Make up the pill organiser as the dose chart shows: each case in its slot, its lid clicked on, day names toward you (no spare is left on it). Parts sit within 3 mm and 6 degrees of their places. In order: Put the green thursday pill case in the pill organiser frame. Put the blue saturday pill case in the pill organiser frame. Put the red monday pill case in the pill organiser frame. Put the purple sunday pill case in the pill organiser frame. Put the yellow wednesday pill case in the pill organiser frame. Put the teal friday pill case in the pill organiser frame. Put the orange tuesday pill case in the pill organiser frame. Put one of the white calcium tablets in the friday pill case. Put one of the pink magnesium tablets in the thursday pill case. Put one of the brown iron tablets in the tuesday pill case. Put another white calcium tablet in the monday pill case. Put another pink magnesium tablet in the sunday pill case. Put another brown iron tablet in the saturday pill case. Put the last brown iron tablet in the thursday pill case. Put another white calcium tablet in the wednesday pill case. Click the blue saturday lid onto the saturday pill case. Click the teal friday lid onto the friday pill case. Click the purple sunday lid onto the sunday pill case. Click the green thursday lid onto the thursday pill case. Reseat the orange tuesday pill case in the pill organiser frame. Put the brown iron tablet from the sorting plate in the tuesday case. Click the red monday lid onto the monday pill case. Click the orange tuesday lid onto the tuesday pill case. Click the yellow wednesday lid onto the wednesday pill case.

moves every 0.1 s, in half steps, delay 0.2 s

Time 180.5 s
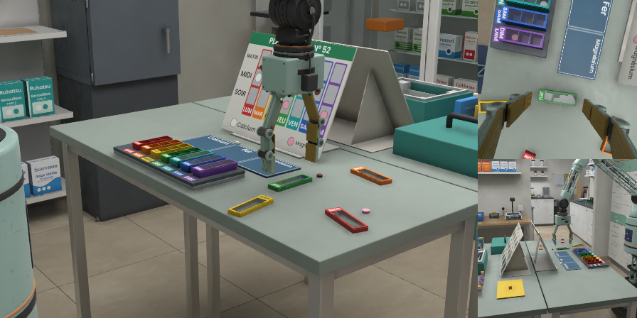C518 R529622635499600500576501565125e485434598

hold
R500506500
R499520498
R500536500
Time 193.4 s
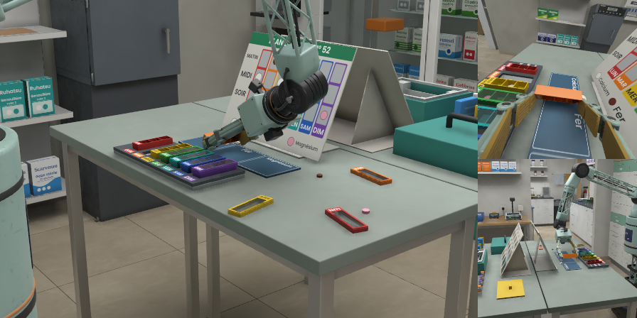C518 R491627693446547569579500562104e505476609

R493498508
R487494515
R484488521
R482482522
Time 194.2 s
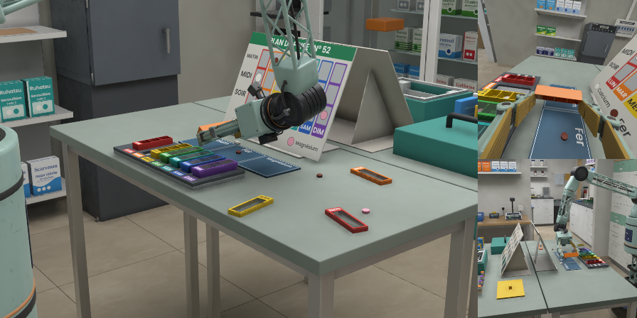C518 R488624698445541572579500561104e503478611

R499478498488500490500
R501454497475500481500
R498448496464498473500
R500468500457498468500
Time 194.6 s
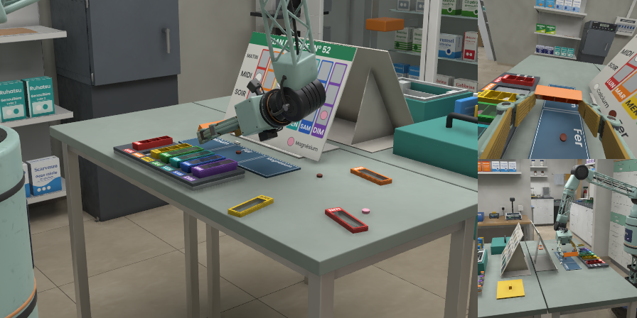C518 R488619698447549570580500561104e499468611

R503492496452498466500
R516514479450498462500
R523524471453500463500
R503506479460500469500
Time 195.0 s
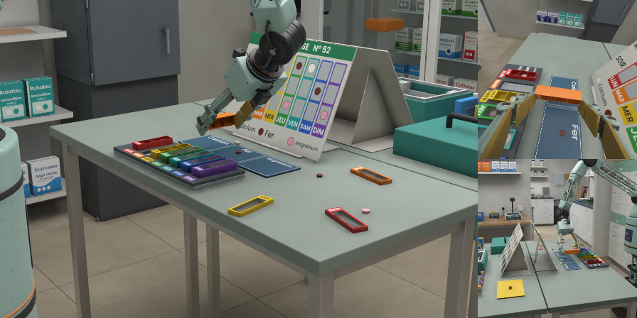C518 R489617696461578549579501562104e482447614

R480484492466500472500
R467476496469500473500
R466478499470500475500
R469484500471500477500
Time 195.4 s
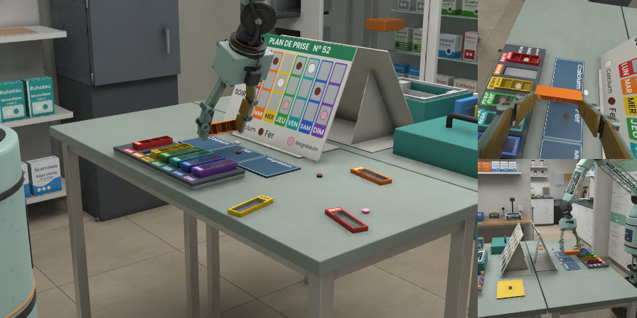C518 R486616692477593529579500561104e467437618

R469490500471500478500
R469492500471500478500
R466492499471500478500
R464496500471500477500
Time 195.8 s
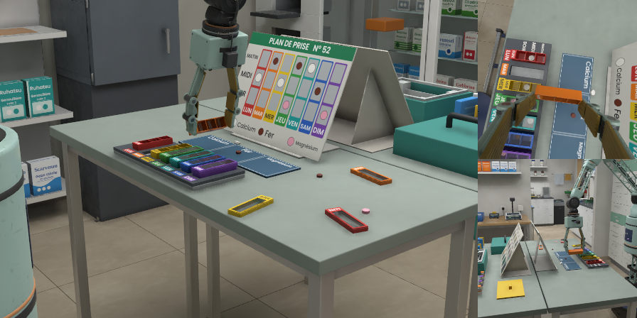C518 R479613692491599511579500561104e452432625

R462498501467498474500
R460498500464498473500
R451498500459500467500
R442496500452500461500
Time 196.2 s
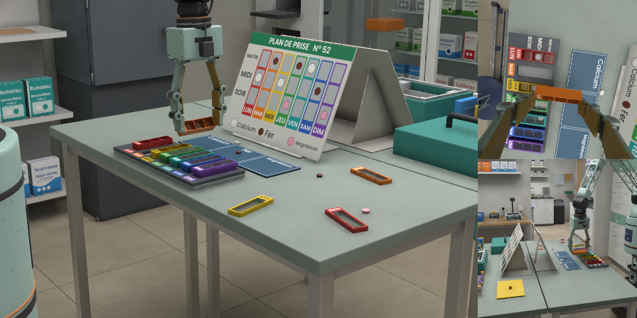C518 R471612691507599489579501561104e437435635

R436498503447498457500
R436502503446498455500
R438514502450500458500
R445526501455500464500
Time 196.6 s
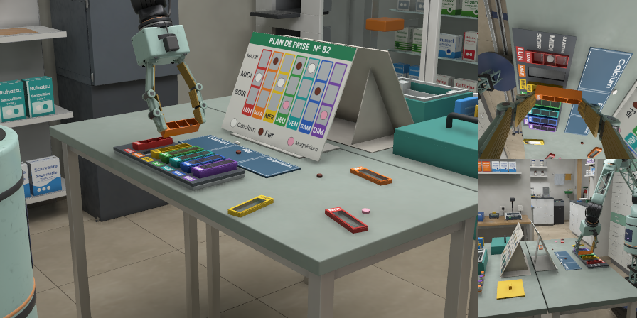C518 R458612691532584457579501561104e415451652

R453534499461498470500
R470540499475498481500
R489540501
R502526499
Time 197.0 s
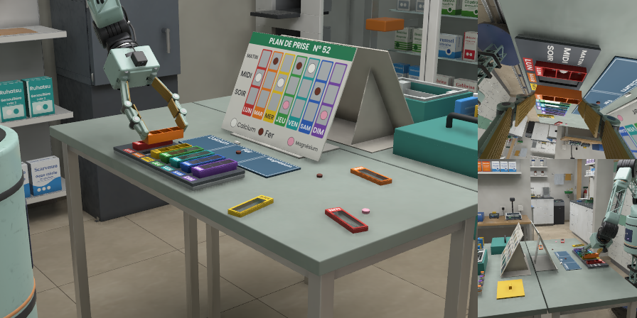C518 R448618691547562438579501561104e400477666

R502510499
hold
R500500500502500499500
hold
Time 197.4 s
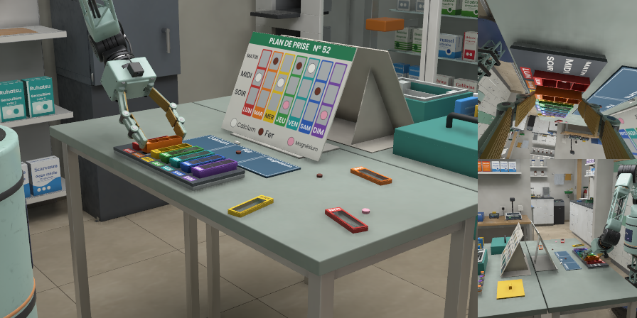C518 R449621691548562438579500561104e400480667

hold
hold
R498502501
R498506501
R500508500
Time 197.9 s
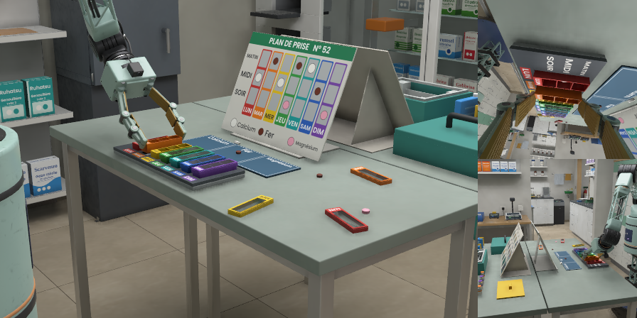C518 R448622691548562438579500561104e400480667

R500508500
R500508500
R500510500
R500510500
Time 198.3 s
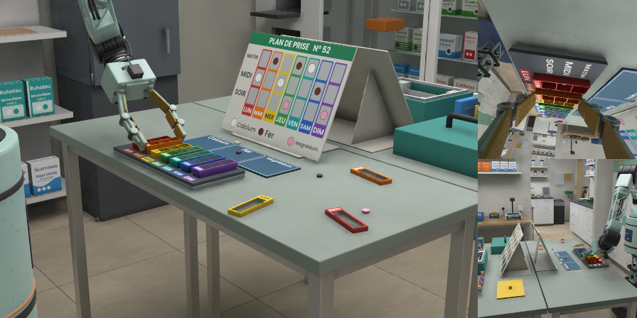C518 R448623691548562438579500561104e400482667

R500506500
hold
R500502500
hold
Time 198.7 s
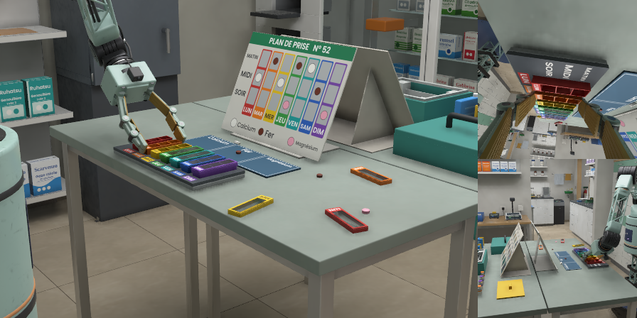C518 R448625691548562438579500561104e400483668

hold
R500502500500500500510
R500502500500500500507
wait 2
R500490500
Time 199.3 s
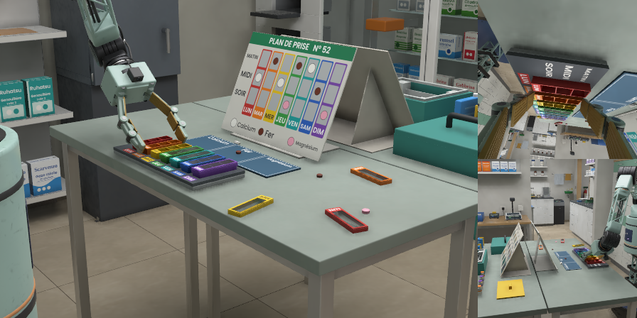C518 R448625691548561438579500561115e400483668

R500476500
R512464501504510504500
R531460500513526509500
R554468500522544513460
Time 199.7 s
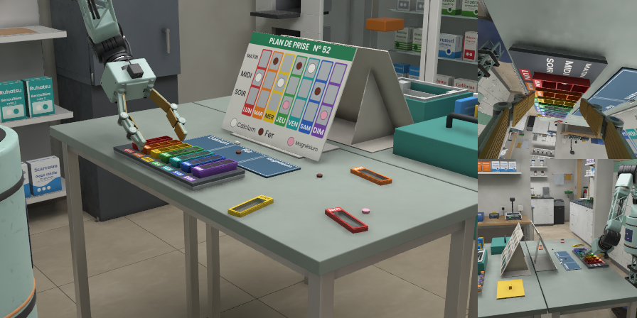C518 R449620691546563437581500559112e401479667

R564482499530558516460
R572496502534566514460
R574500501537568511460
R575500503541568506460
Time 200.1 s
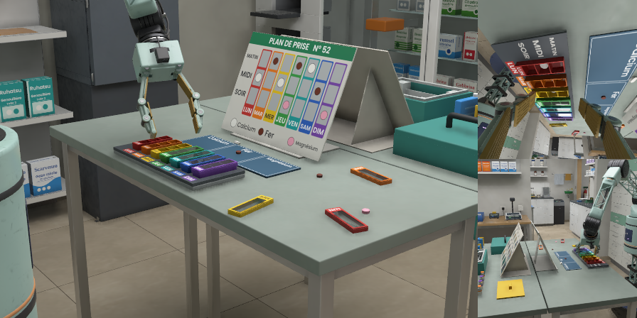C518 R462616691516578439597499525095e425470659

R575498503541566502460
R574500501540566496460
R573500504540566491472
R575498503540566487500
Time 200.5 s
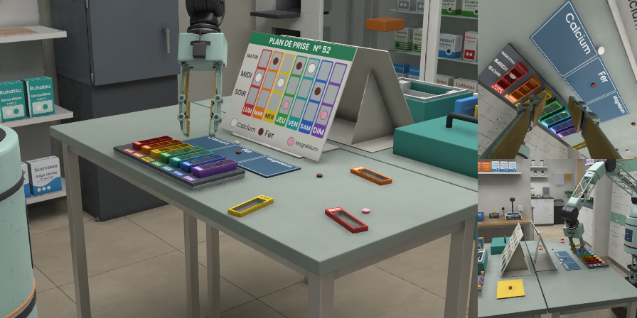C518 R477617692492592462597499475041e447459646

R575498503538566481500
R568502502532560479500
R555506502526548480500
R539512503518536482500
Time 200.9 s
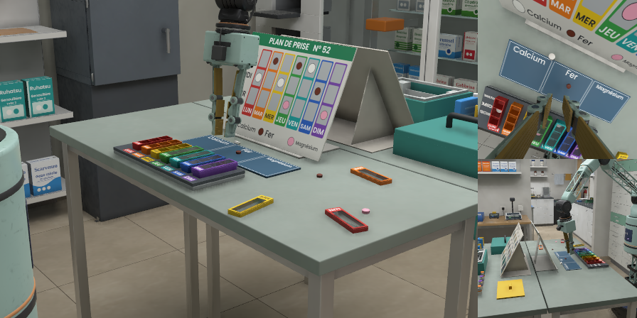C518 R493617693492599490575500434028e458447632

R521512501510522488500
R507508501505512493500
hold
hold
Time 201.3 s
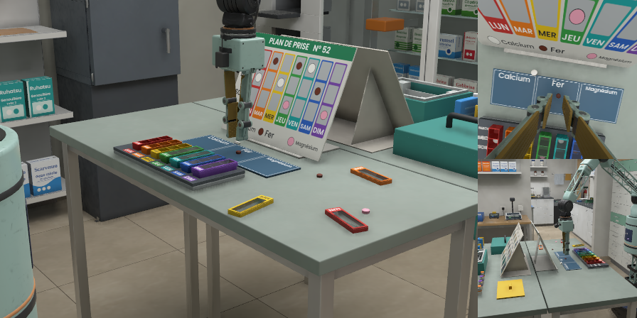C518 R498619693499600500561500420028e459444630

hold
hold
R502518499
R502534499
R502544499
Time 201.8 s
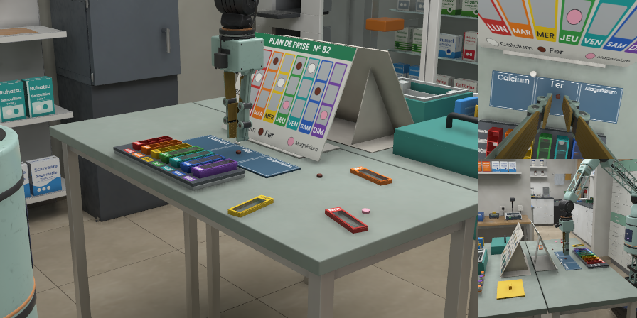C518 R498619693500600500560500420028e459444630

R502540499
R502526499
R500512500
hold
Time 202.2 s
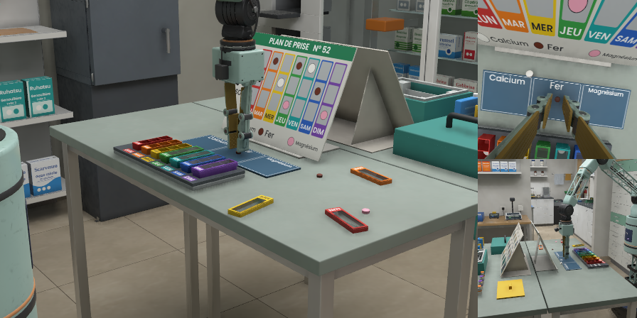C518 R499628693499600500560500420028e461450633

R500500500502500499485
hold
hold
hold
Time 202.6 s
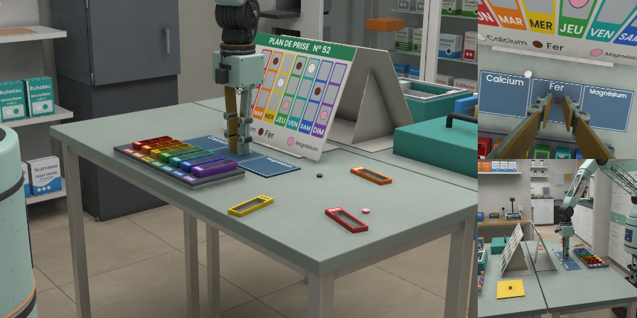C518 R499629693500600500560500420028e461450633

hold
hold
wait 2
R500478500
R494456501
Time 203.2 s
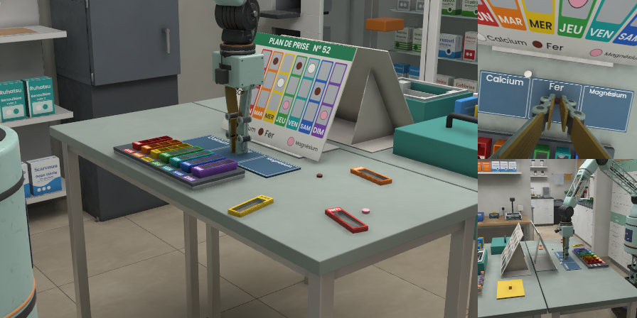C518 R499629693500600501560501420013e461450632

R470442502
R445446505
R423466507
R410486507
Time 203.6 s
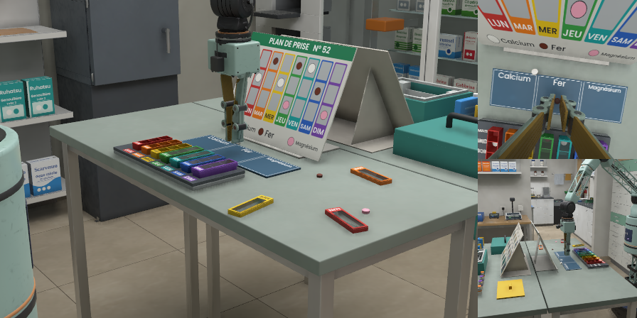C518 R492618693500600501560501420013e455441630

R403500508
R402500509
R405502507
R412508508
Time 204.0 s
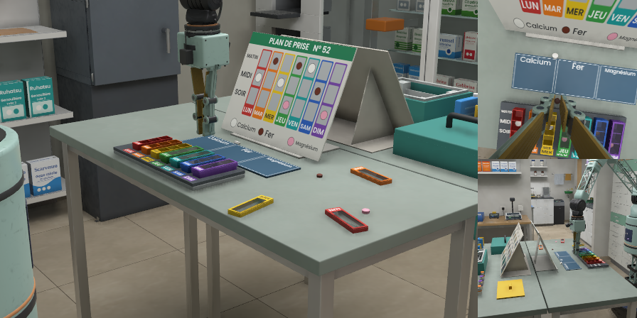C518 R472616695501600501560500420013e442435633

R434516506
R457524504
R480522501
R494512501499500503500
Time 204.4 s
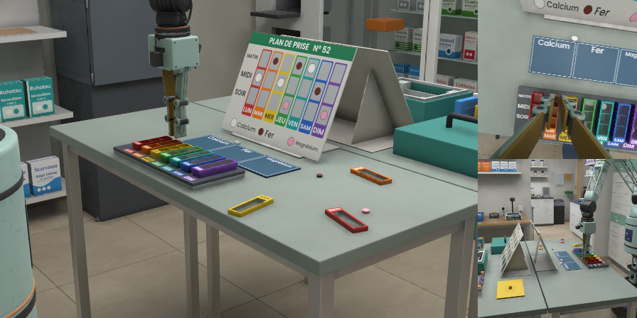C518 R457620696501600501560500420013e433435637

R500504500
hold
hold
hold
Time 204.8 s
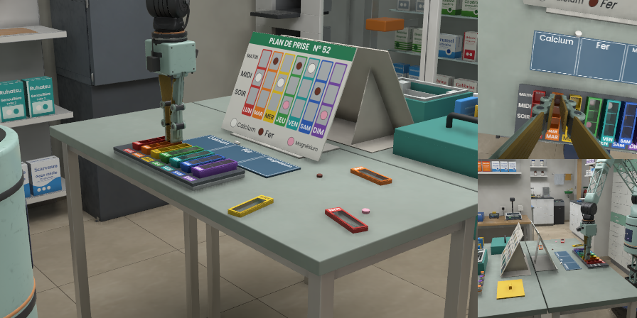C518 R456621696500600500560500420013e433437637

hold
R500500500500500500509
hold
hold
hold
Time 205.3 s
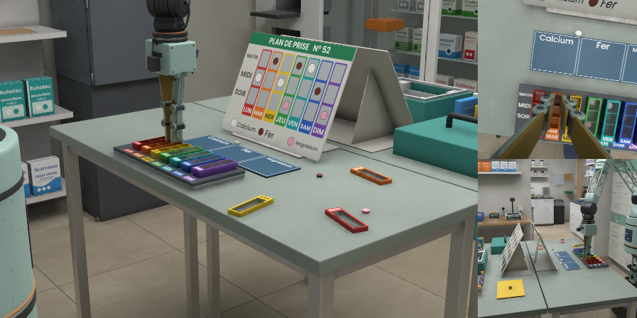C518 R456621696500600500560500420020e433437637

R504492494
R513476485
R530472462500502500540
R551482437500504500540
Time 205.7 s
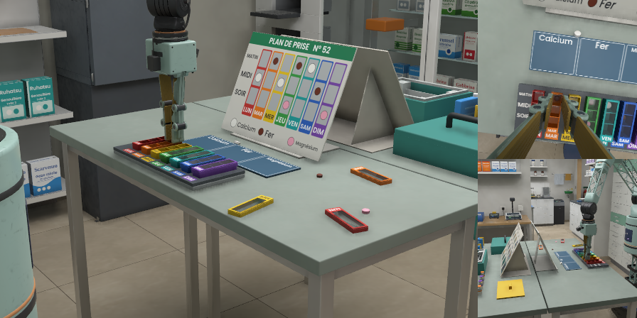C518 R458619695500600500560500420023e434435636

R565494420500506500540
R569498414498506501540
R567500415498504501540
R568500417498504501540
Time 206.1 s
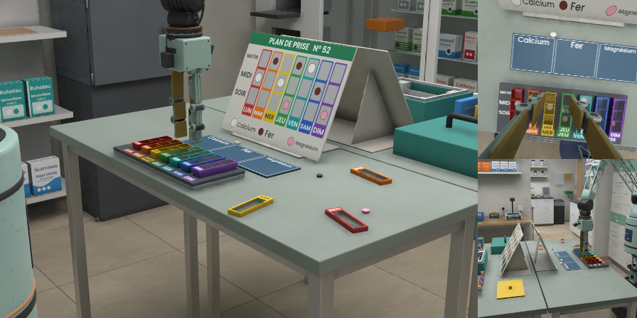C518 R470617679500600501557501418074e444429627

R568500417497506499535
R568500417497506499500
R568500417497504499500
R567500415497504499500
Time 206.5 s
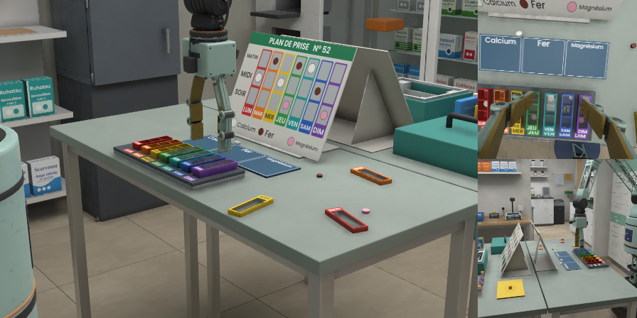C518 R485617661499600501554502416124e456426616

R568500417496506497500
R567500415496506497500
R568500417497504499500
R568500417497504499500
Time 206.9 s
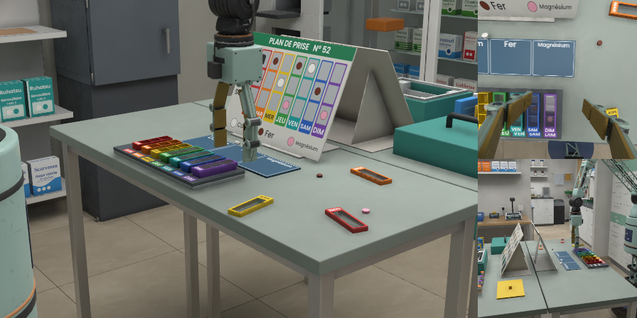C518 R500617642499600501551502414124e468425605

R568500417496506497500
R567500415496506497500
R567500415497506499500
R568502417497506499500
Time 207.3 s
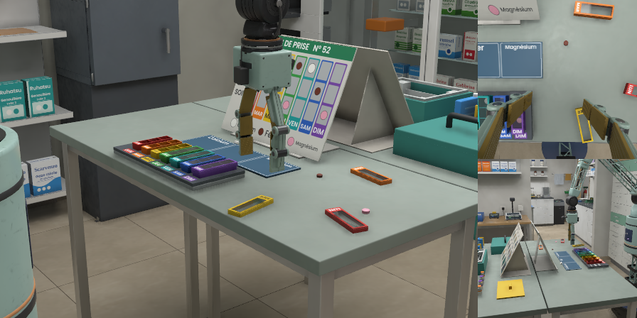C518 R515617624499600501548502412124e480424592

R568502417
R568500417496504497500
R567500415496506497500
R567500415496506497500
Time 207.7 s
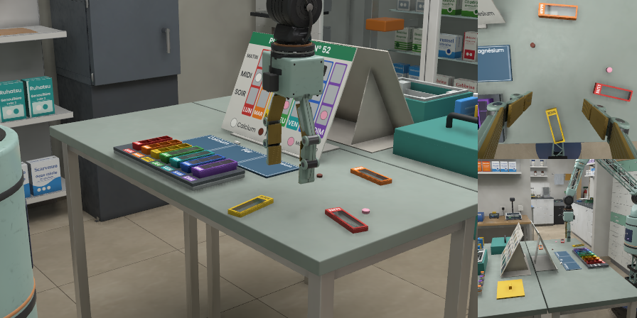C518 R530617606499600501545502411124e490424579

R568502417496506497500
R568500417
R561506425496504497500
R551514441498504496500
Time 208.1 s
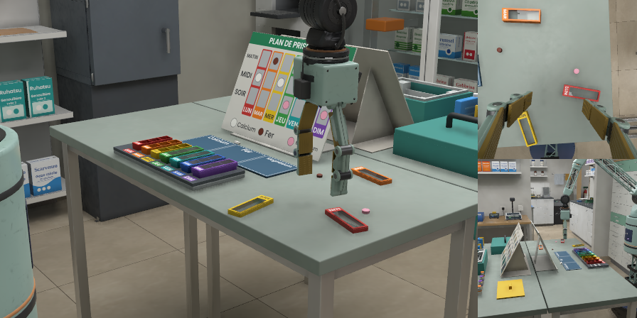C518 R545617588499600501541501409124e499426565

R532520462497504499500
R515522481
R504516496
R500506500498500496500
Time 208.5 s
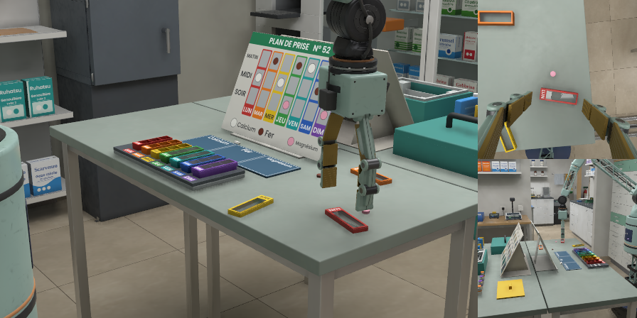C518 R553621578498600501539502408124e505430559

R500500500
hold
hold
hold
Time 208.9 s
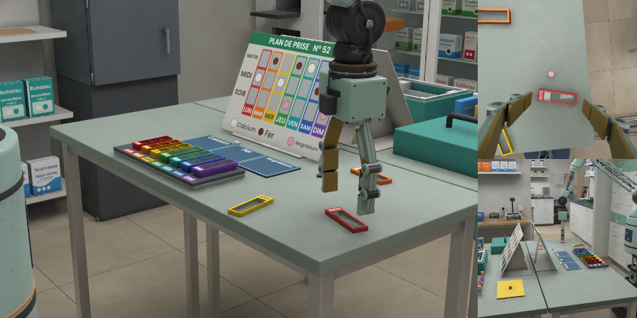C518 R553621578500600500539500408124e505431559

R501516502
R498534501
R498544501
R500540500
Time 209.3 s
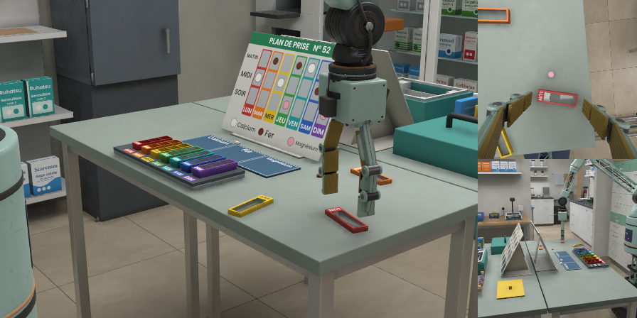C518 R553625578500600500539500408124e507433560

R500524500
R500512500
hold
R500500500
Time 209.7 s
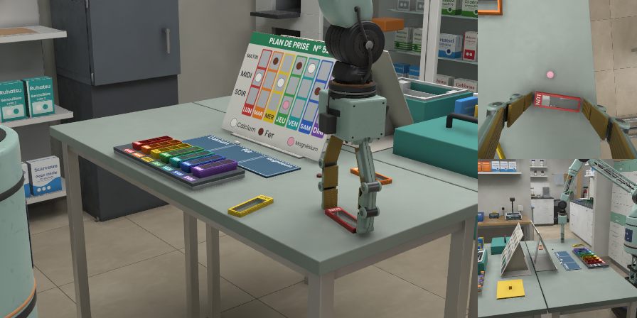C518 R553631578500600500539500408124e510438561

hold
R500500500500500500476
hold
hold
hold
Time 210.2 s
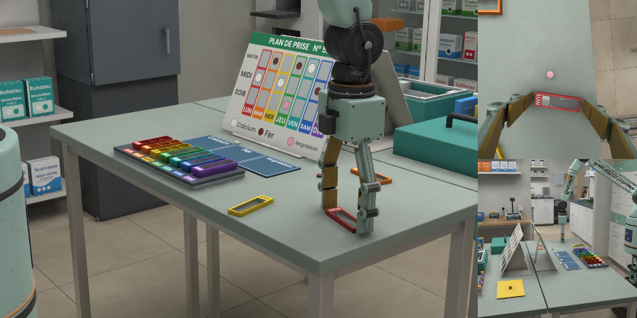C518 R553631579500600500539500408123e510438562

hold
hold
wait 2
R498476501
R496452504500498500500
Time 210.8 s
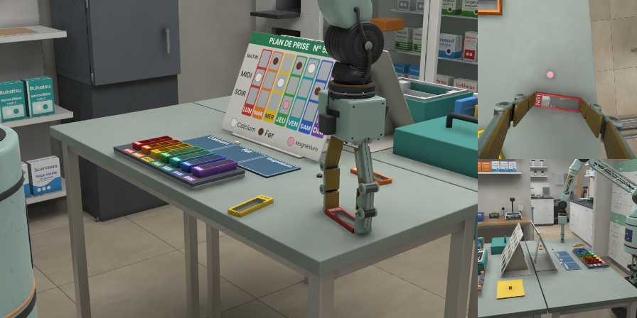C518 R553631579500600500539500408109e510438562

R479436521500486500500
R461440544500474500500
R442462563498470501500
R434484573498468501500
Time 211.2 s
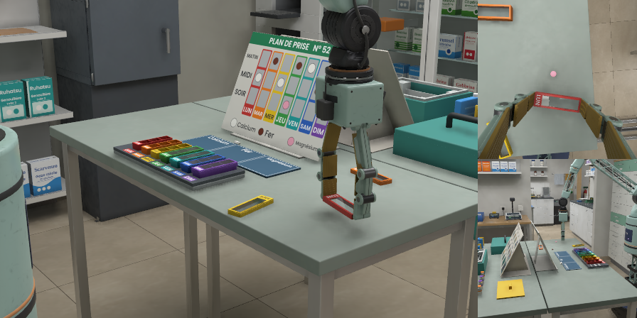C518 R550621582501600501545500411109e502428563

R430502579499468503500
R430502579500468504500
R429500578502468504500
R429500578502468504500
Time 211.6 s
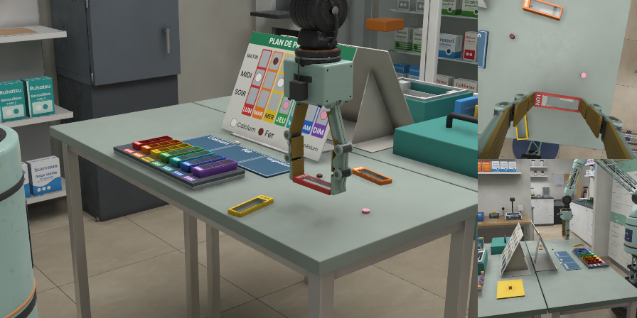C518 R535617598501600499565498424109e492425576

R427500579504466503500
R428502580502466504500
R429502578502468504500
R429500578502468504500
